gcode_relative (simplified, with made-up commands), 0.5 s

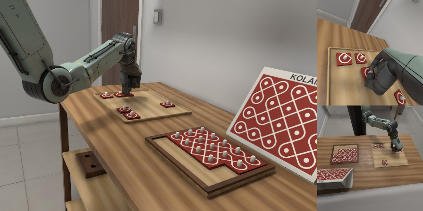R 653 238 34, 0 0 -100, 82 57 0, 0, tips 22 42 128, 25 68 130, 8 54 76, -13 50 68. Base. Camera 13 -619 340, 66 68 -31, 73 -68 7

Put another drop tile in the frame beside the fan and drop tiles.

G91 G1 X-26.4 Y-93.3 Z38.5 A0.2 B0.3 C-14.7 S0.0
